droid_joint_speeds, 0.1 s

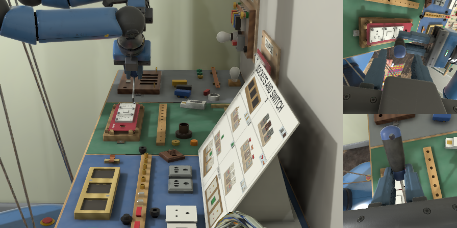R joints -16 -5 96 41 -80 103, 389 20 129, 0 67 -74, 100 0 -1, 20. L joints 7 -7 107 46 -102 3, 391 95 195, 0 -71 -70, 0 -70 71, 44. Torso joints 720. Base. Camera 487 -1382 510, 0 94 -34, 100 0 1

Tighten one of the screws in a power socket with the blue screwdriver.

[0.03, -0.01, 0.01, 0.02, -0.02, -0.03, 0.92, -0.04, -0.01, 0.02, -0.01, 0.02, 0.03, 0.53, 0.000, 0.000, 0.000, 0.00]
